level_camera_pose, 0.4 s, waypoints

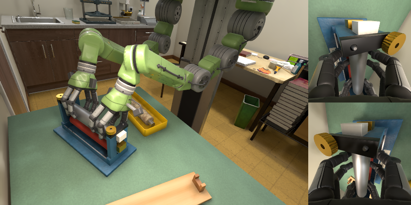R -231 380 468, -14 89 -43, 52 44 73, 37, tips 19 -23 146, 18 30 147, -18 32 147, -18 -24 145. L -120 380 390, -36 89 -26, -52 -43 -74, 36, tips 18 23 145, 18 -29 147, -18 -31 147, -18 25 146. Base. Camera 1336, 6 54 84, 99 -11 0
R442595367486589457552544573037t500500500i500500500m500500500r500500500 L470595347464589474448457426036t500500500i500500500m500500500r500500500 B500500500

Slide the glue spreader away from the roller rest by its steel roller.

R443593367486589457552544573049t500490500i500507499m500506499r500491500 L471593347464589473448456427047t500509500i500494499m500494499r500509500
